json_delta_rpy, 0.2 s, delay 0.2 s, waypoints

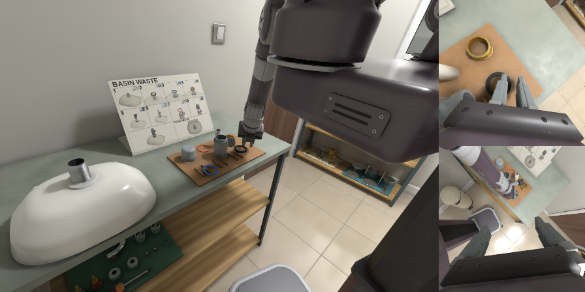R 318 -140 418, 26 35 -90, 94 -31 15, 94. L 457 10 42, 43 -25 -87, -50 -87 0, 22. Camera -181 443 458, 78 -37 -50, -39 -92 6

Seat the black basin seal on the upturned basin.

{"right": {"position": {"x": -0.1, "y": 0.6, "z": 0.0}, "rotation": {"roll": 0.0, "pitch": 0.0, "yaw": -0.1}}, "left": {"position": {"x": -0.3, "y": 1.8, "z": -11.0}, "rotation": {"roll": 0.0, "pitch": -0.1, "yaw": 0.1}}}
